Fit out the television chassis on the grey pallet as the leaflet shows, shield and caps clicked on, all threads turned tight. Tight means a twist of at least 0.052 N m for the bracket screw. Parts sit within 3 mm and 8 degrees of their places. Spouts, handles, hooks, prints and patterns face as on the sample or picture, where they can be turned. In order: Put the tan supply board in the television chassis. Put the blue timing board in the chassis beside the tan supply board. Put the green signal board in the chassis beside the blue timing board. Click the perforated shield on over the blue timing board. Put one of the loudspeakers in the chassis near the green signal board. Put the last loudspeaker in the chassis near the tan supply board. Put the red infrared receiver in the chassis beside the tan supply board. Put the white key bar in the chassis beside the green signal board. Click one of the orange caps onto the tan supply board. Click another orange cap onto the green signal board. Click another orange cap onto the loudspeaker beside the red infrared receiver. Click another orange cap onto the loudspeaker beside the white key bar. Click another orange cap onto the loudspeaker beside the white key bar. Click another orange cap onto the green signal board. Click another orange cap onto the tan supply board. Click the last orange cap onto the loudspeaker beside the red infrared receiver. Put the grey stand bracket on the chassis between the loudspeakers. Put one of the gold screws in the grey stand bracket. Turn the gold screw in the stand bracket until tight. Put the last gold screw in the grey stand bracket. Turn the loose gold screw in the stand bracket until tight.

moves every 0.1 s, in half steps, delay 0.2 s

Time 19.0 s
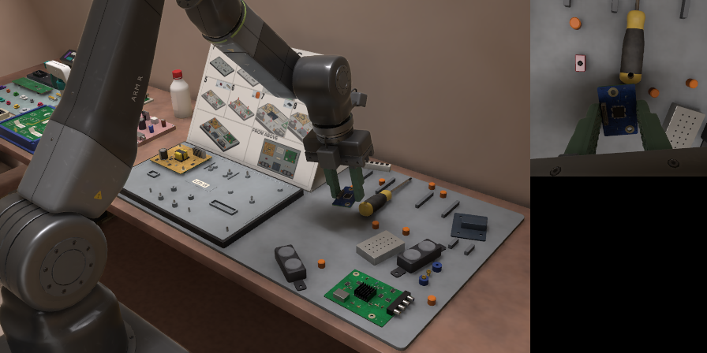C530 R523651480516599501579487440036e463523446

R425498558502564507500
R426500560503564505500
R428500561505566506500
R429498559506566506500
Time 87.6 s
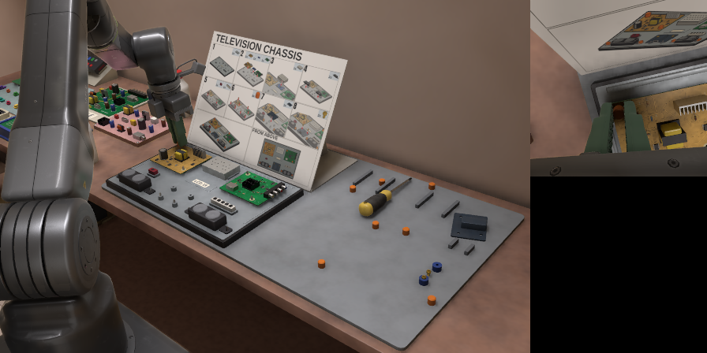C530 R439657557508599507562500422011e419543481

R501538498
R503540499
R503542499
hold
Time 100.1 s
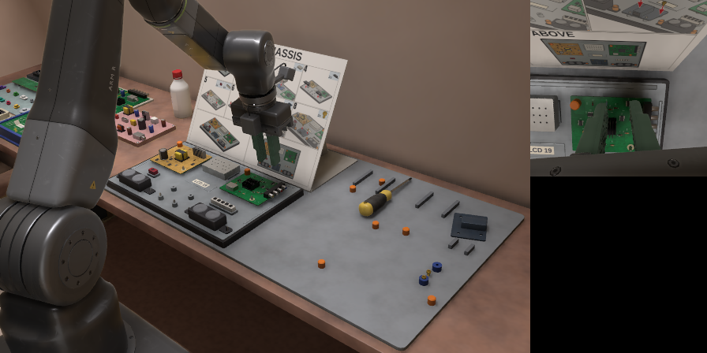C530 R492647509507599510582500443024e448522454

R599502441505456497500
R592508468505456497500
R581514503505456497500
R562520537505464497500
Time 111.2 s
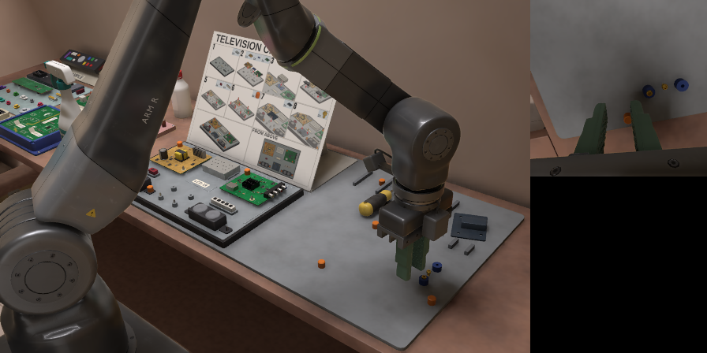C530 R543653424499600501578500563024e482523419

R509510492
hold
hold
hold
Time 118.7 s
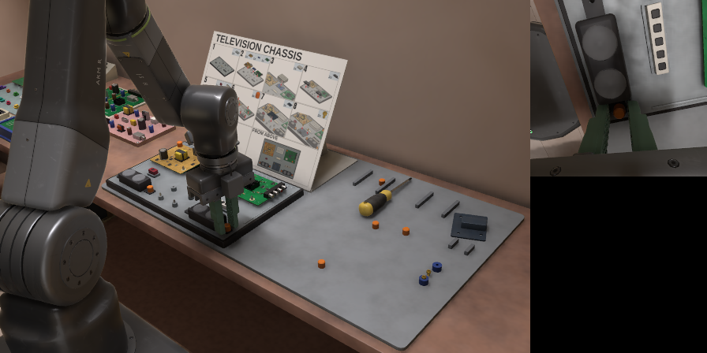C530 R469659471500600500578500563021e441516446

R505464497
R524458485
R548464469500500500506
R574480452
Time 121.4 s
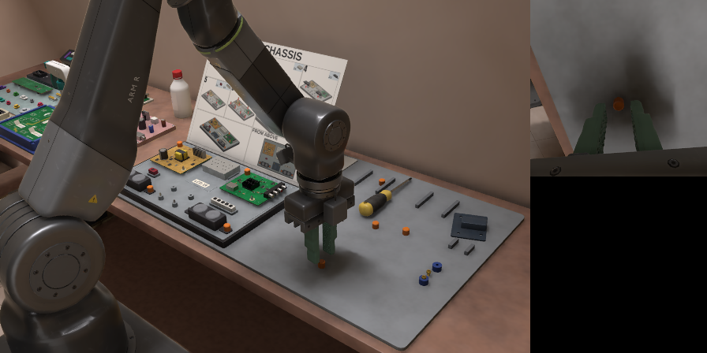C530 R509659447500600500578500563025e468519434

R498506499
hold
hold
R501496498
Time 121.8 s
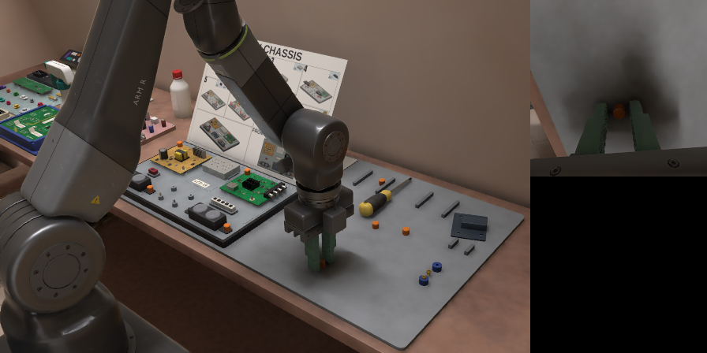C530 R509663447500600500578500563012e470521436

R501482498
R495466503
R476456515
R455456530
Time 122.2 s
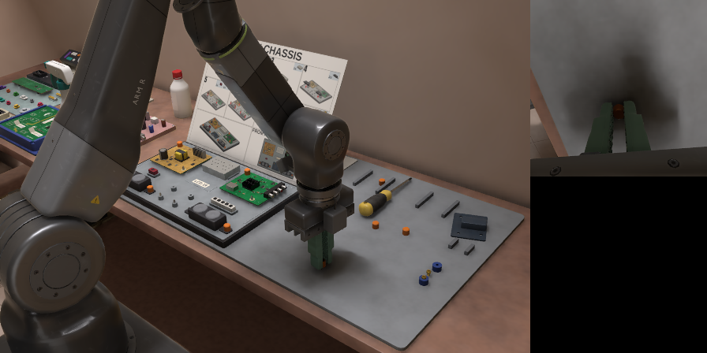C530 R509661447500600500578500563011e469520435

R430466549
R410478564499500502500
R400488571
R397492572
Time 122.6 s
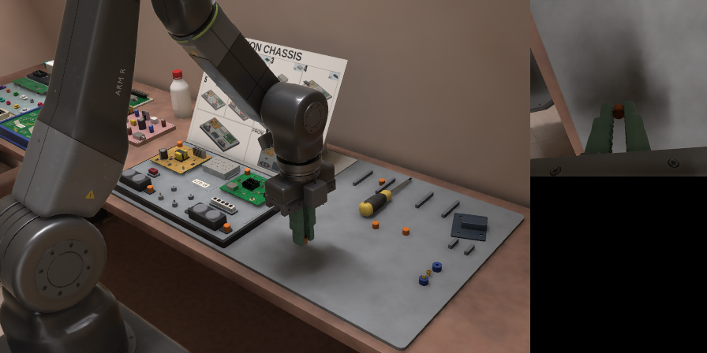C530 R500653453501600500578500563011e457514433

R397492574
R397492572
R400492571
R402494570
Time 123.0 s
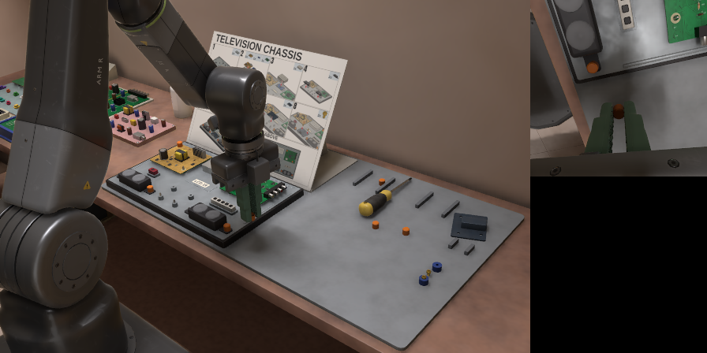C530 R478651469500600499578500563011e443512438

R413496562
R427500552
R452510533
R476514517
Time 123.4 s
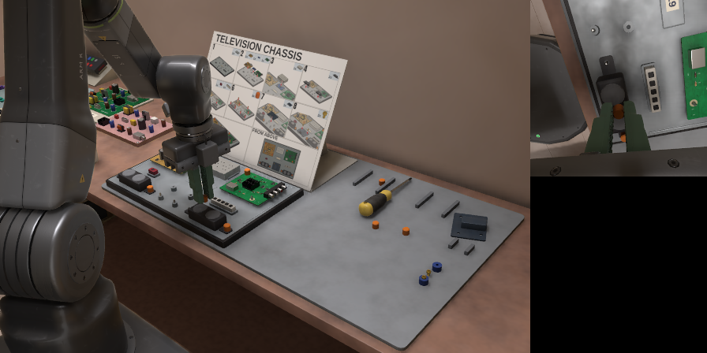C530 R457649484500600499578500563011e431512443

R492510506
hold
R501500498
hold
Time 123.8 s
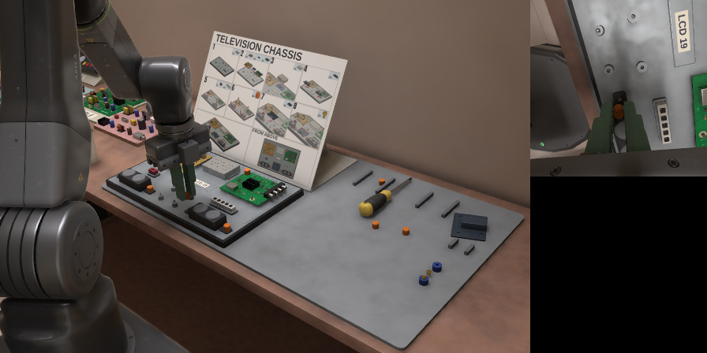C530 R450652490500600500578500563011e428514447

hold
hold
hold
R503498499
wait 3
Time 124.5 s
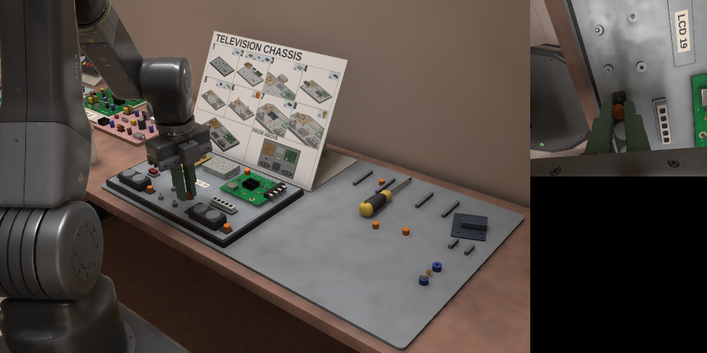C530 R450652490500600500578500563011e428514447

R501508498
R500516500
R500518500
R500516500
R501516498
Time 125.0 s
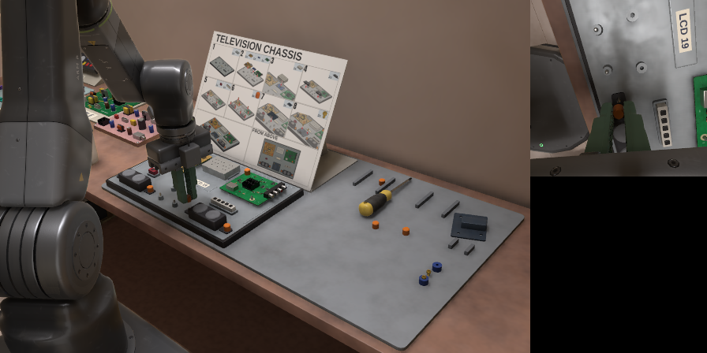C530 R450653490500600500578500563011e428515449

R501512498
R501510498
R499512497
R501516498
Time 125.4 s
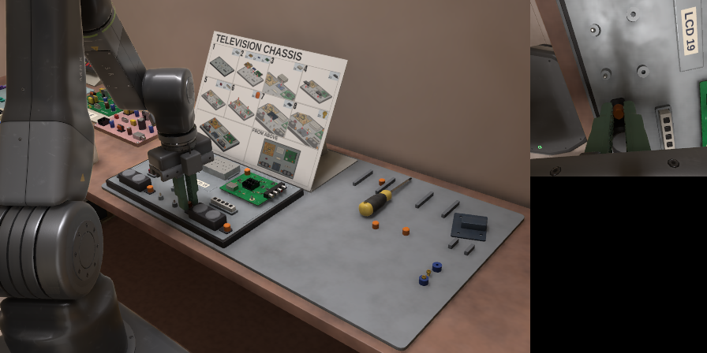C530 R450657490500600500578500563011e429517452

R501518498
R501522498
R501526498
R501528498
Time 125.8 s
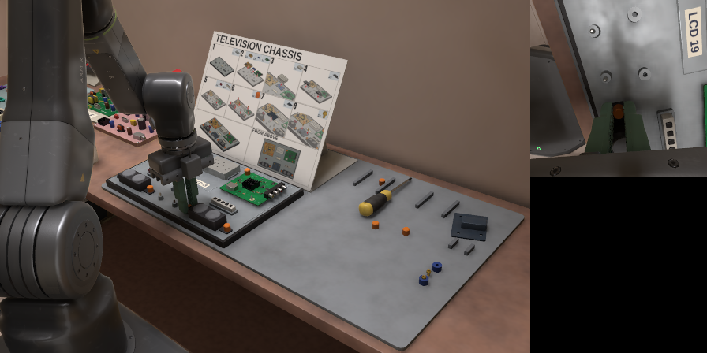C530 R450659490500600500578500563011e429518454

R501530498
hold
hold
R501516498
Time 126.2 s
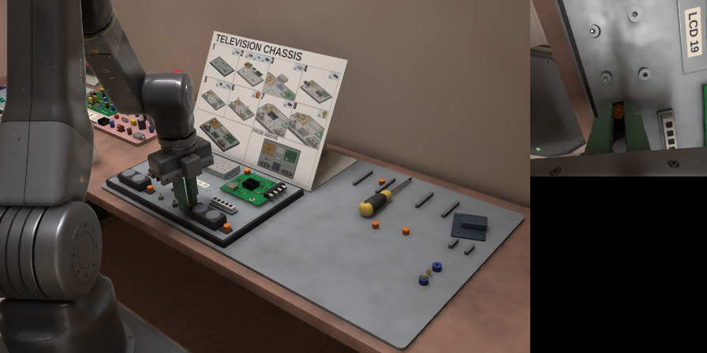C530 R450659490500600500578500563011e429518454

R501502498500500500510
R501500498500500500508
hold
hold
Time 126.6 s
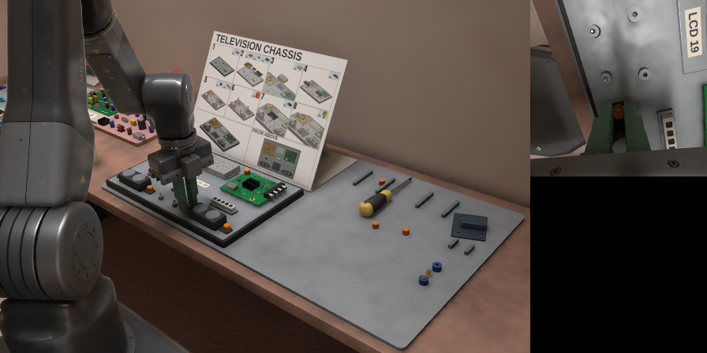C530 R450659490500600500578500563011e429518453

hold
R501498498
R501496498
R501480498
R505464497
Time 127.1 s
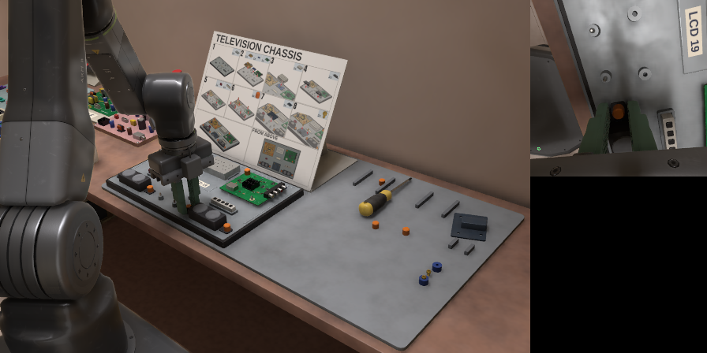C530 R450659490500600500578500563019e429518453

R526460491500504500500
R553462485500510500506
R583476478500524500500
R605490473500536500500
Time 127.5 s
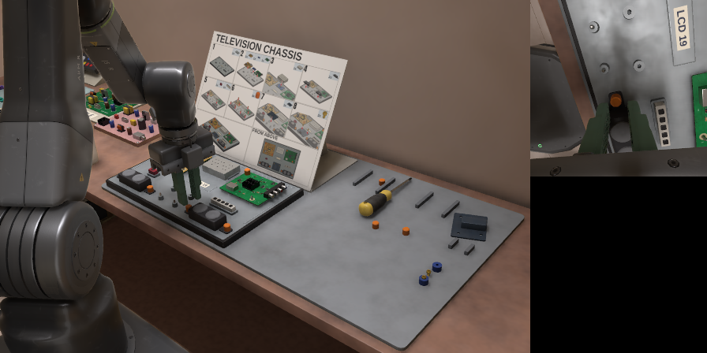C530 R453653489500600500579500562019e429514448

R619500471500542500500
R621504469500544500500
R624506468499544497500
R624506468499544497500
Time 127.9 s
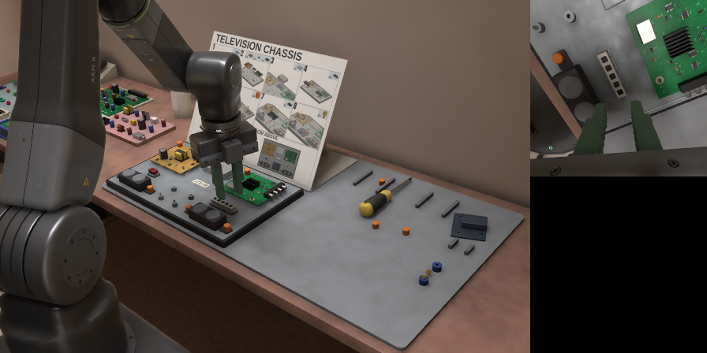C530 R474649484499600500591501541025e441514444

R622504467501546498500
R621504469501546498500
R623504470498546499500
R623506470498546499500
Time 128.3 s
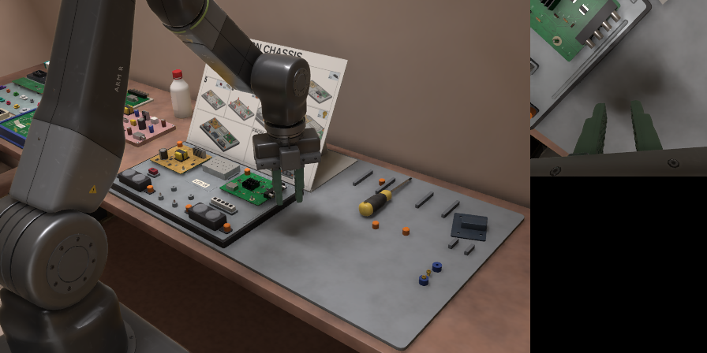C530 R501651477499600500600501508025e456518443

R621506469501546498500
R617504470501544498500
R603506472501538498500
R583510476501528498500
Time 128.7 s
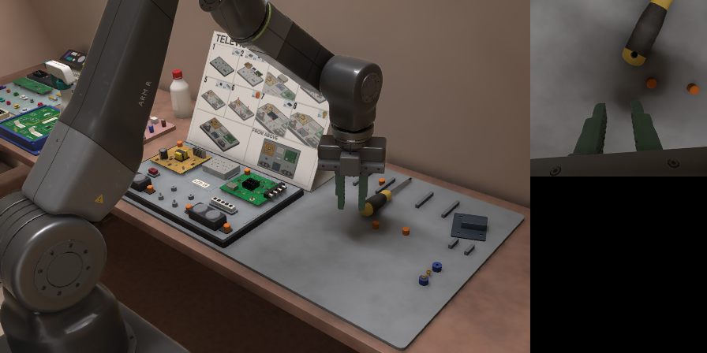C530 R525652471499600500597501477025e472526442

R553514485498516499500
R529516495
R511510499
R501502498501500498500
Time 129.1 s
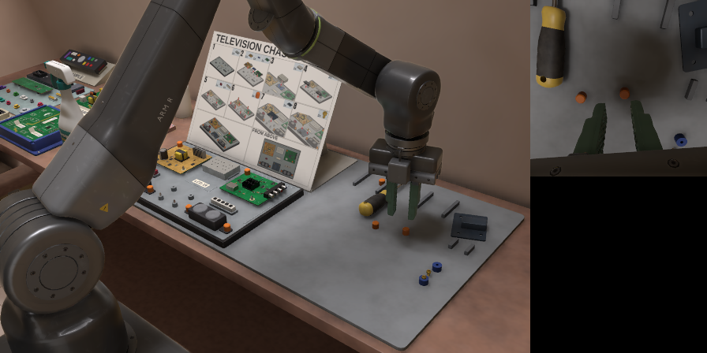C530 R547654465499600500588501452025e484533440

hold
hold
hold
hold
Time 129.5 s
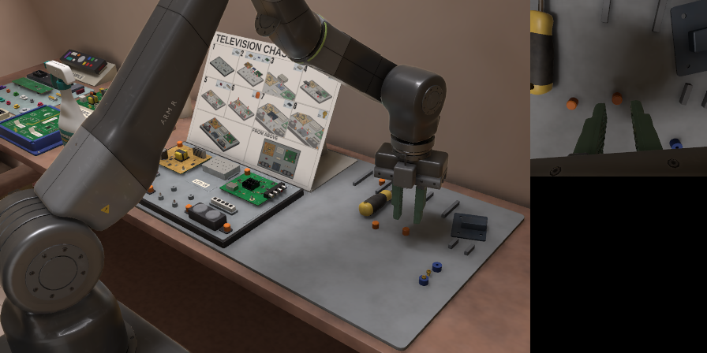C530 R549656465500600500588500452025e485534440

hold
R496498501
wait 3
R498510499
R497520501
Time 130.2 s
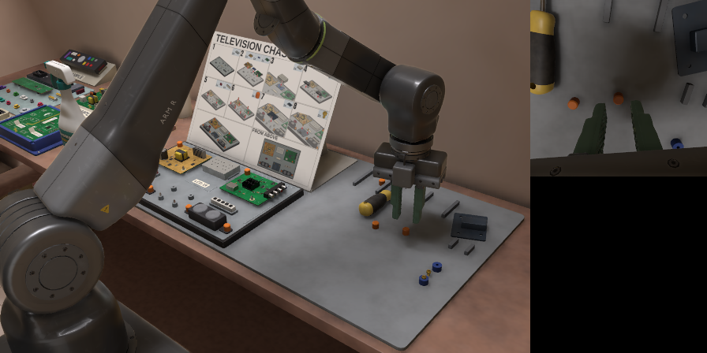C530 R549655465500600500588500452025e485534441

R499526502
R500524500
R498520499
R498514499500502500475
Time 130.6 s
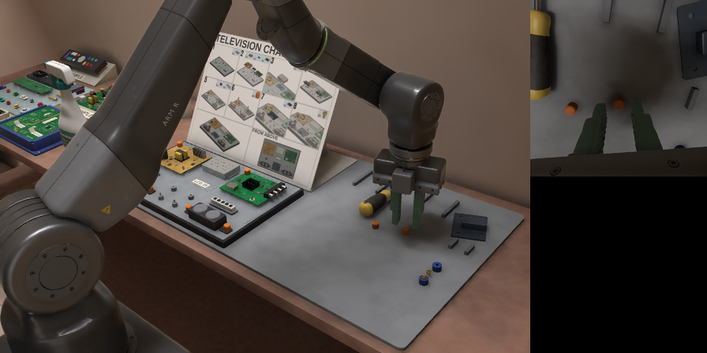C530 R549659466500600500588500452025e486536442

R498506499
hold
hold
R498496499
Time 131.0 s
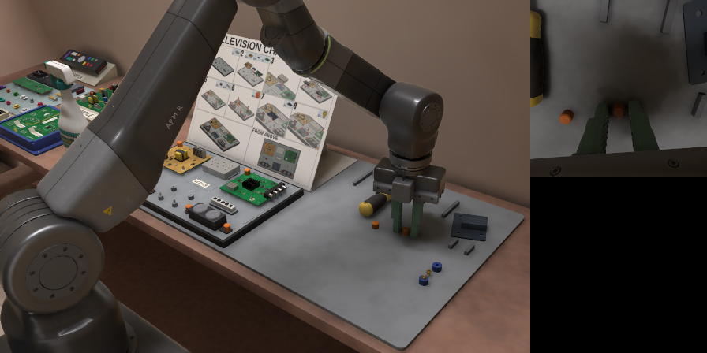C530 R549663466500600500587500451021e488538443

R498482499
R493466502
R474454510
R447454521
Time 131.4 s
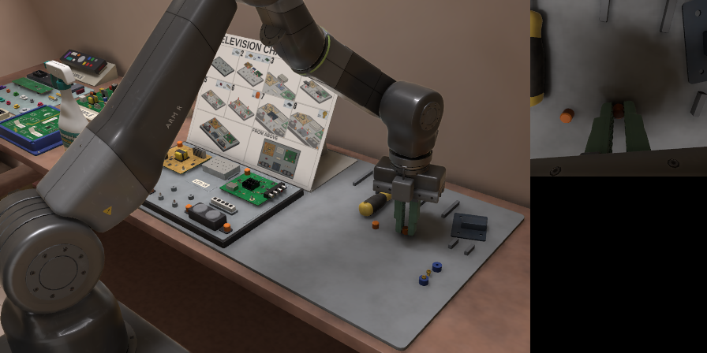C530 R549662466500600500587500451011e487538442

R418464535
R396478542
R386484548
R382488546
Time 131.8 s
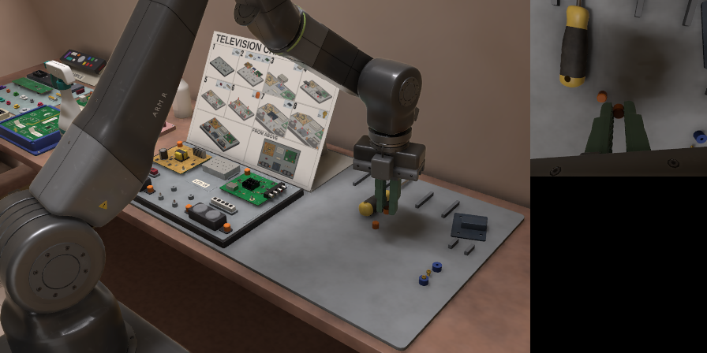C530 R538653470500600500587500451011e477529442

R382490546
R382490546
R384490549502498501500
R389490546
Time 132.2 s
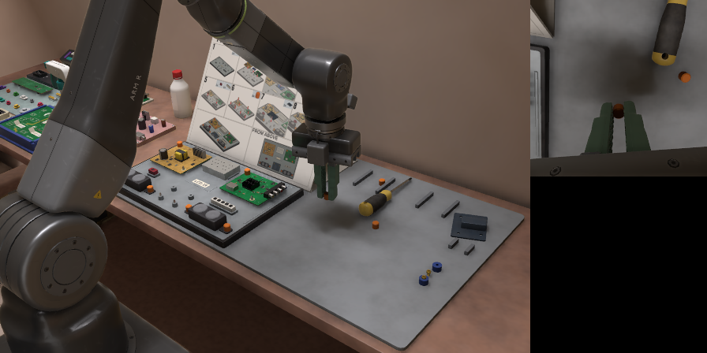C530 R512650481500600499587499451011e462522446

R401494540
R418498533
R445506522
R471512512
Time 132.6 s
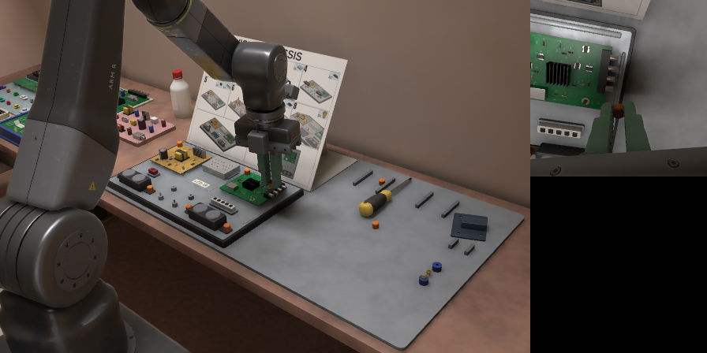C530 R490648490501600500588499452011e448518448

R489510503
hold
hold
hold
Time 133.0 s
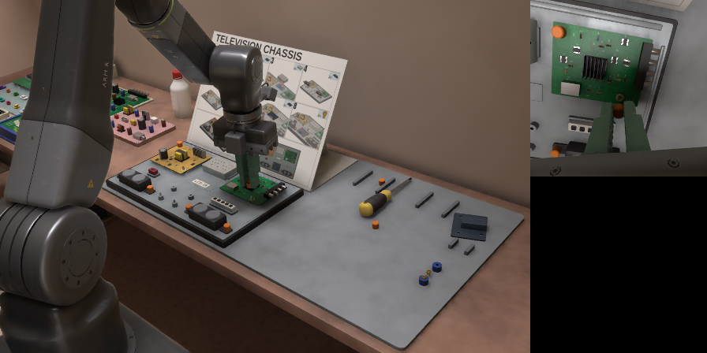C530 R480650494500600500588500452011e444519450

hold
hold
R503500499
hold
R501498498
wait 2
